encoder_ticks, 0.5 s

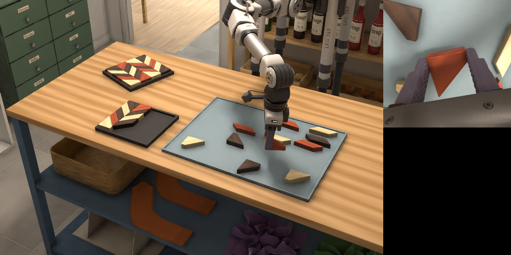R joints 11 103 -106 65 -75 85 116, 848 202 89, 1 -8 -100, -91 -42 3, 48. Torso joints 626. Base. Camera 2059 655 1009, -71 -42 -56, -50 86 -2
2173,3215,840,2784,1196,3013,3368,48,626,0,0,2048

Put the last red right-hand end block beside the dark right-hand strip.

2288,3198,848,2725,1160,3016,2859,38,626,0,0,2048
